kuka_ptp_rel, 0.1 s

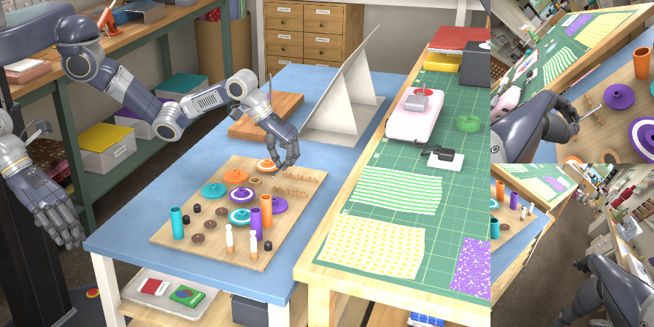R joints 43 49 -34 118 35 -115 18, 457 -258 173, 0 0 -100, 100 0 0, 96, tips 15 -12 123, 21 106 124, 4 106 125, -13 107 122, -28 104 102. L joints 32 51 -27 73 21 -81 5, 637 333 73, 0 0 -100, -99 -12 0, 3, tips 15 -39 124, 23 -56 125, 6 -56 125, -10 -42 57, -22 -42 51. Torso joints 527. Base. Camera 1282 -827 808, -48 73 -48, 85 53 -5

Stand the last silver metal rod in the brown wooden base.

L: PTP_REL {A1 -0.05, A2 0.63, A3 0.18, A4 0.24, A5 0.18, A6 -0.83, A7 0.08}
L: GRIP(0.0)
